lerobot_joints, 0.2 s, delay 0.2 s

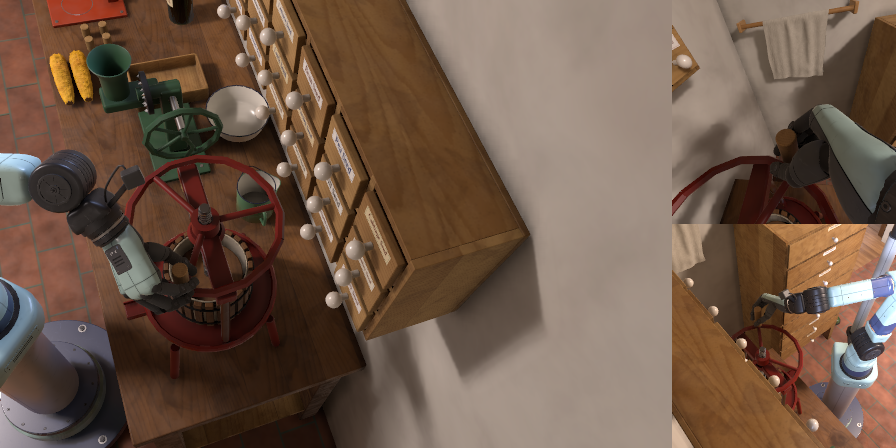R joints 68 -11 3 98 -40 52 111, 149 -467 1243, 40 -59 -70, -83 -56 0, 11, tips 14 29 126, 21 49 122, 4 61 126, -13 66 121, -21 42 98. Camera -140 -696 2175, 46 6 -88, 41 -90 15
{"j1.pos": 67.7, "j2.pos": -11.3, "j3.pos": 3.4, "j4.pos": 97.6, "j5.pos": -40.0, "j6.pos": 52.4, "j7.pos": 111.0, "grip.pos": 12, "thumb_x.pos": 13.9, "thumb_y.pos": 28.7, "thumb_z.pos": 125.6, "index_x.pos": 20.9, "index_y.pos": 49.4, "index_z.pos": 122.0, "middle_x.pos": 3.8, "middle_y.pos": 60.9, "middle_z.pos": 125.7, "ring_x.pos": -12.8, "ring_y.pos": 66.4, "ring_z.pos": 121.3, "little_x.pos": -20.8, "little_y.pos": 41.7, "little_z.pos": 97.5}

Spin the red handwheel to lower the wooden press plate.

{"j1.pos": 62.6, "j2.pos": -25.5, "j3.pos": 6.9, "j4.pos": 107.0, "j5.pos": -34.9, "j6.pos": 55.6, "j7.pos": 106.3, "grip.pos": 2, "thumb_x.pos": 15.9, "thumb_y.pos": 33.6, "thumb_z.pos": 124.6, "index_x.pos": 20.3, "index_y.pos": 42.5, "index_z.pos": 118.8, "middle_x.pos": 4.8, "middle_y.pos": 57.9, "middle_z.pos": 124.7, "ring_x.pos": -12.8, "ring_y.pos": 66.4, "ring_z.pos": 121.3, "little_x.pos": -20.9, "little_y.pos": 41.5, "little_z.pos": 96.7}
